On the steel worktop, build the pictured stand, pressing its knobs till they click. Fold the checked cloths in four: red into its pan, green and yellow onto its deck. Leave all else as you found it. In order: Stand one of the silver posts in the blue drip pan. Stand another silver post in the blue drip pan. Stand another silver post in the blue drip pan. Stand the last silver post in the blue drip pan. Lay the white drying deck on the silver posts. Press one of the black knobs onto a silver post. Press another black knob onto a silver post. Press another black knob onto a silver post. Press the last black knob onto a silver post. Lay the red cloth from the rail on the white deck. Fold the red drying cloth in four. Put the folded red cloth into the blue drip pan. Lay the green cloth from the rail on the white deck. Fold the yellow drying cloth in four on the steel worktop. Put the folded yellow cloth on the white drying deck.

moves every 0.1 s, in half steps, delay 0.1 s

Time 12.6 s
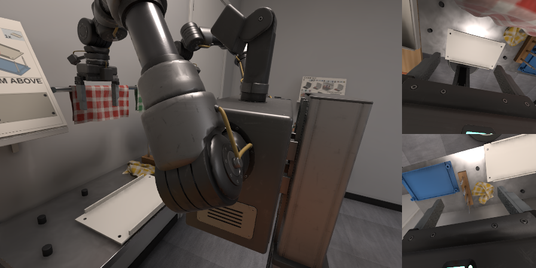C516 R479528474500600500459500409110e542457488 L420528410500600500541500591110e462454350

hold
R500494500 L500494500
R500482500e500482500 L500482500e500482500
R500464500e500464500 L500464500e500464500
R501450498e500450500 L501450498e500450500
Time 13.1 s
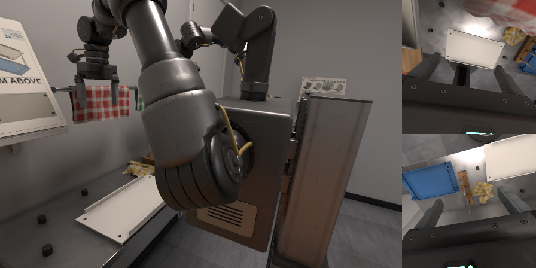C516 R479526475500600500459500409110e542456488 L420526410500600500541500591110e463453350

R501442498e500448496 L501442498e503450499
R500444500e500450496 L501444498e503452499
R500450500e501452498 L500450500e502454501
R500456500e500456500 L500456500e500456500
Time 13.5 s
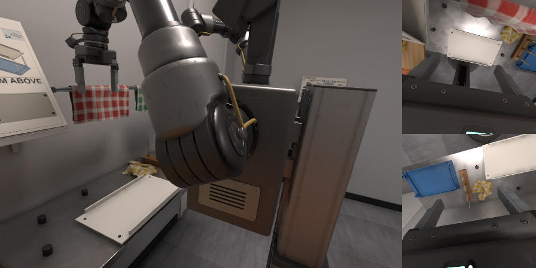C516 R479515475500600500459500409110e542446488 L420515410500600500541500591110e463443350

R500460500e499456502 L499460502e497456501
R500472500e498464508 L500472500e494460499
hold
hold
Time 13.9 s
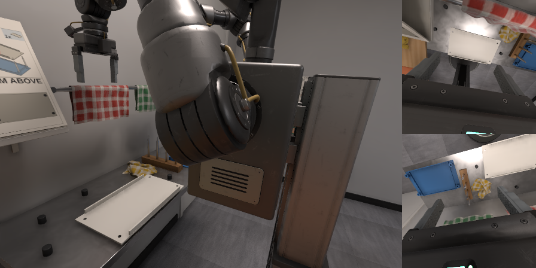C516 R479508475500600500458500409110e542438488 L420508410500600500541500591110e463434350

hold
hold
hold
hold
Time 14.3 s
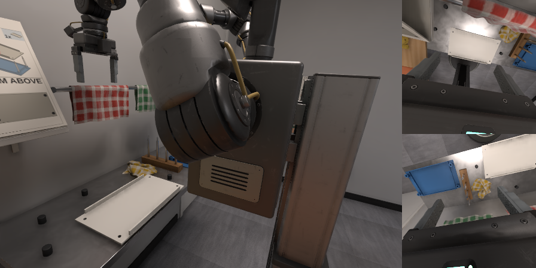C516 R479508475500600500459500409110e542437489 L420508410500600500541500591110e462434350

B500500498
B500500492
B500500485
B500500478
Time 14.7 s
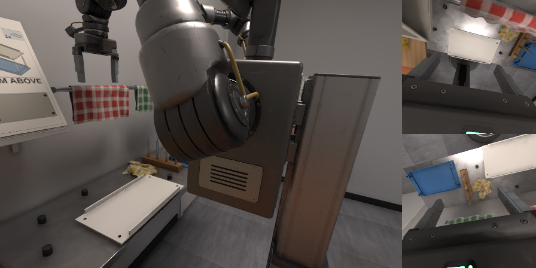C516 R480508475500600500457500410110e543437488 L420508411500600500543500590110e462434351

R504500502 L504500502 B500500472
B500500465
B500500459
L501498503 B500500453
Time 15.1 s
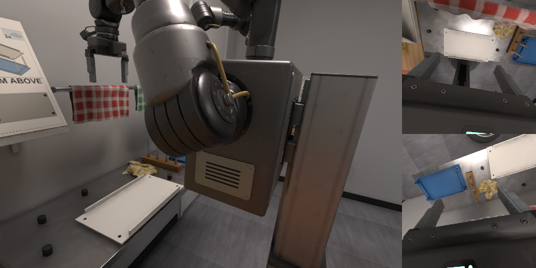C516 R490508481500600500450500414110e552437488 L425508422500600500550500586110e461434357

B500500448
B500500442
B500500438
R503500499 B500500433
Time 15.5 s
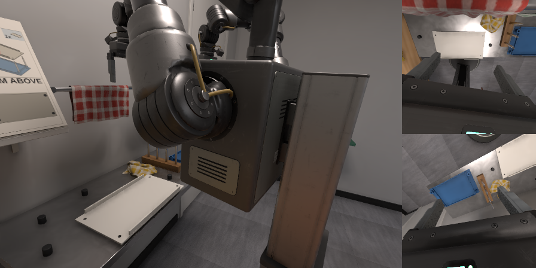C516 R509508488500600500437500422110e570437486 L435508440500600500563500578110e461434370

R503500499 B500500428
B500500423
B500500421
L502500501 B500500418
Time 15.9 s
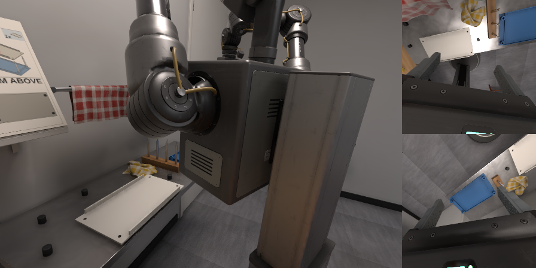C516 R535508492500600500422500437110e595437478 L453508461500600500578500563110e464434386

B500500416
R501498498 B500500414
B500500412
B500500411
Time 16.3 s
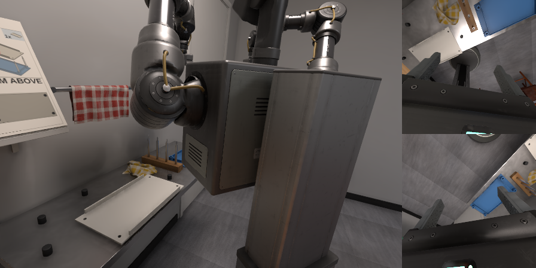C516 R566508491500600500409500458110e620437463 L479508481500600500591500542110e471434405

B500500411
B500500410
B500500411
B500500412
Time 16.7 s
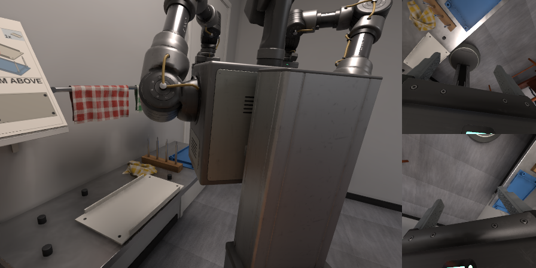C516 R598508481500600500401500483110e642437440 L511508493500600500598500517110e483434422

B500500415
B500500416
B500500420
B500500422
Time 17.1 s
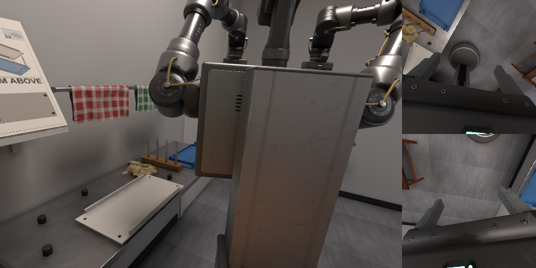C516 R624508464500600500400500507110e658437413 L543508498500600500600500493110e500434436

B500500427
B500500430
B500500435
B500500439
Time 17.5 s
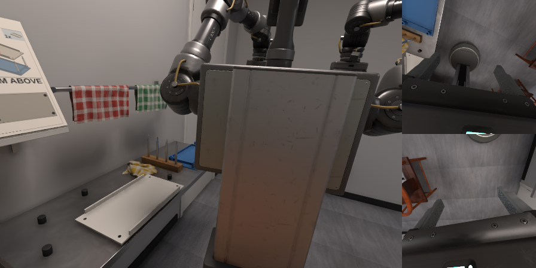C516 R643508445500600500404500528110e665437388 L571508495500600500596500472110e516434444

B500500445
B500500450
R497500501 L496500500 B500500457
L496500500 B500500462
